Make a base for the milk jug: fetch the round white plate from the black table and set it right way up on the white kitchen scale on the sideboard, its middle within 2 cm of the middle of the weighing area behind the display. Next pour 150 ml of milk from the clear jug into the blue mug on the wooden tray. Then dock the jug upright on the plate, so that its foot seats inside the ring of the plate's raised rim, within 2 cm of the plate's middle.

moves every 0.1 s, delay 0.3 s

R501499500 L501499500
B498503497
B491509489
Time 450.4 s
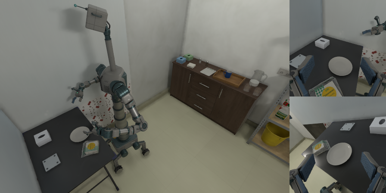C540 R307773561492528404409538519096e370757668 L372753460412516545545494589096e484770474

B483518479
R506496499 B475528469
B469536461
B463542454
B460546449
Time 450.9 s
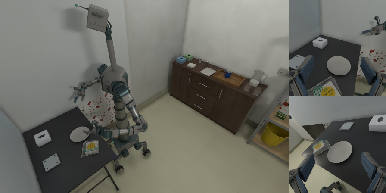C540 R313774566488528405410538522096e378757668 L373753461415517549549494587096e487770471

L502499498 B458548446
B458547446
B460545448
B463542452
B468537458
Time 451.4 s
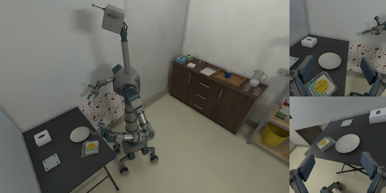C540 R347773573471528409416538539096e426756664 L388753460425516564564494577096e499770451

B474529466
B481521475
B488512485
hold
hold
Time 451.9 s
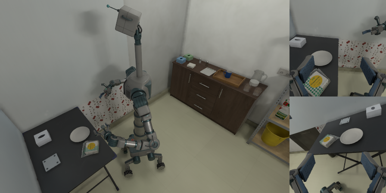C540 R376773576456528415423537552096e472757653 L399753457436516575575494565096e506770431

hold
hold
hold
hold
hold
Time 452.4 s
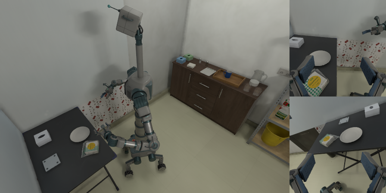C540 R378774578455528415424538553096e478757651 L398753459437517576576494564096e507770428

hold
hold
hold
hold
R501500499501499501500
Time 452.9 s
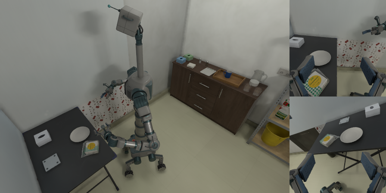C540 R379773577455528415424538553096e478757650 L399753458437516576576494564096e507770427

R500502498503498504500
R499505496505497507500
R498508494507496510500
R498512492509495513500
R497514490511493516500
R496517488513491519500
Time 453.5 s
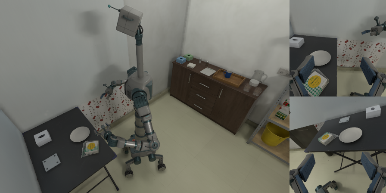C540 R378775576456530415420529552096e477757650 L399753458437516576576494564096e507770427

R496518485515489521500e488512489
R496520483517487524500e486512488
R495522480519485527500e484512488
R495523478520483529500e482511487
R495524476521480530500e480511486
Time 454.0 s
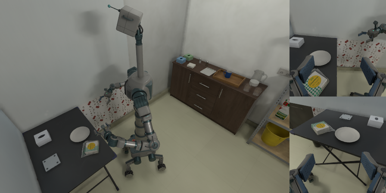C540 R375785569459536416409488540096e472762646 L399753458437516576576494564096e507770427

R494524475523478532500e478511485
R494524473523476535500e477510484
R494523472524473536500e476509483
R494522472525471537500e475508482
R493520472525470538500e474507481
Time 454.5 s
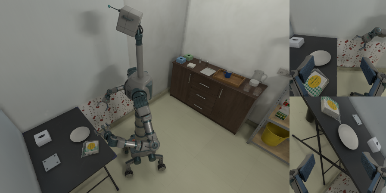C540 R371799556465548420427432491096e462769639 L399753458437516576576494564096e507770427

R492518472525468538500e473505481
R492517473525466538500e472503481
R491515475526465538500e472502481
R490513476526465537500e472500481
R489510478525465536500e473499481
